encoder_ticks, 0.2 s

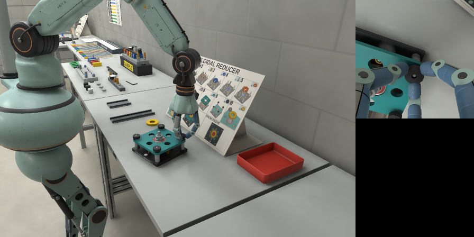R joints 60 49 91 3 41 38, 256 -480 870, -5 3 -100, -18 -98 -2, 19, tips 0 -18 146, 15 8 145, -16 9 146. Torso joints 318. Base. Camera -309 -1064 1305, 62 66 -42, 73 -68 0
2733,2610,3078,2085,2510,2475,19,0,-18,146,15,8,145,-16,9,146,318,0,0,2048

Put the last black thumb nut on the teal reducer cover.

2733,2613,3073,2083,2516,2790,5,0,-3,138,-1,0,137,2,-2,135,318,0,0,2048
